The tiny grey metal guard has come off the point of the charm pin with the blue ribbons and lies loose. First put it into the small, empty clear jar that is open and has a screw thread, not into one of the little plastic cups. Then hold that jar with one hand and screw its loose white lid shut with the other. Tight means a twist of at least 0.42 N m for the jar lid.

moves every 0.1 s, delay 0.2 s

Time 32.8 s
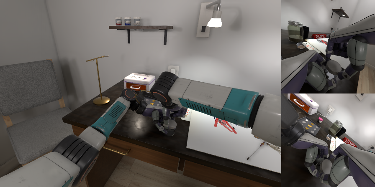C525 R530584369500600499556500583021t516517622i515575623m507533570r492529565l483531556e568531284 L530592371547560435419500442016t516480622i517431623m507467570r492471564l483469557e457572314

Rt499495500i500509500m500501510r500499506l499500509
Rt499498500m500502509r499501509l499500511
Ri500505500m500502510l500500506
Rt500501500m500502507r499501504l500500505 L499499499
R500499499i500502500r500501503l500501504
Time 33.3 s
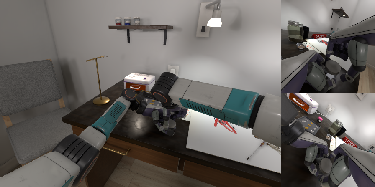C525 R530584369500600499557501582032t515512622i515583623m507534578r492528570l482531563e568531284 L530592371547560435419500442016t516480622i516431623m507467570r492471564l483469557e457572314

R500498499m499501504r500501503
R501498499500493500500i499500500
R500497499500474500500i500498500r499501502l500501502
R501496499499458500500i500497500
R500496499499452500500i501496500e531502486
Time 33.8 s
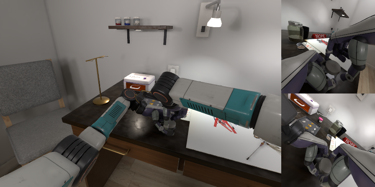C525 R530584369500600499553501585033t515513622i515585623m506536586r492530577l482532569e570531283 L530592371547560435419500442016t516480622i516431623m507467570r492471564l483469557e457572314

R497497499500452500500e523503489
R493497499501454501500i503496501e514503493
R490499499500456502500i503497501e504507498
R499500500500459501500
R499501500500459501500i499500500
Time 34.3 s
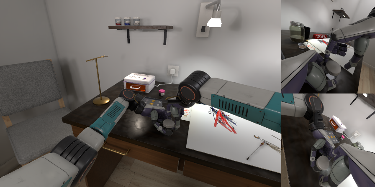C525 R531582368502600499475502597031t515513622i515581623m506536587r491531578l481532570e583533278 L529592371548560436419501441017t516482622i516432623m507467570r492471564l483469557e456573314

R499502500500460500500i499501500
R499504499500462499500
R499504500501465500500 Lt505461485
R499503500501476500500 L500500500
R499500500 L499499500
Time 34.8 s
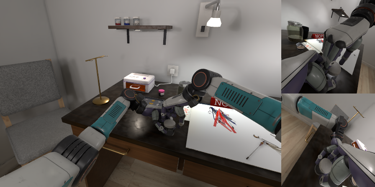C525 R530583369502600500416502554031t515513622i515582623m506536587r491531578l481532570e575539281 L530592371547560435419500442017t515482622i517432623m507467570r492471564l483469557e456572314

R500499500500498499500
hold
L500500500
hold
R501499499t500501500i500502500 L501499499
